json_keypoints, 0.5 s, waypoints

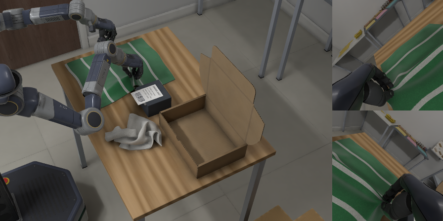R 604 -24 76, 3 1 -100, 100 8 3, 1, tips 14 34 124, 20 50 126, 5 50 125, -12 47 122, -27 49 109. L 599 225 76, 4 1 -100, -100 5 -4, 1, tips 15 -38 124, 22 -54 126, 4 -54 125, -13 -48 122, -27 -50 109. Base. Camera 77 -1299 1380, 32 58 -75, 88 -47 0
{"right": {"points": [600.5, -25.2, 195.5, 593.4, -24.7, 75.2, 614.8, -23.0, 75.9], "thumb": [14.4, 33.8, 123.8], "index": [19.7, 50.2, 125.5], "middle": [5.1, 50.4, 125.4], "ring": [-12.2, 46.8, 121.9], "little": [-27.2, 49.2, 108.7]}, "left": {"points": [594.3, 223.5, 196.1, 588.0, 225.1, 75.8, 609.1, 224.1, 76.5], "thumb": [15.2, -37.8, 124.2], "index": [22.0, -53.7, 126.0], "middle": [4.0, -54.1, 125.0], "ring": [-12.7, -47.7, 121.9], "little": [-27.2, -49.6, 109.4]}, "base": [0.0, 0.0, 0.000]}

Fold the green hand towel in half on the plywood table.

{"right": {"points": [624.9, -10.9, 301.9, 632.8, -8.4, 181.7, 652.5, -3.6, 184.9], "thumb": [17.9, 59.2, 113.7], "index": [19.4, 33.1, 117.9], "middle": [5.0, 42.3, 121.3], "ring": [-12.2, 46.8, 122.0], "little": [-27.1, 49.3, 108.7]}, "left": {"points": [580.4, 231.5, 303.1, 588.9, 235.4, 183.0, 608.6, 237.4, 186.1], "thumb": [18.0, -64.0, 112.5], "index": [19.9, -38.6, 119.7], "middle": [4.4, -47.1, 121.7], "ring": [-12.4, -47.9, 121.2], "little": [-27.1, -49.5, 109.4]}, "base": [0.1, -0.1, 0.000]}
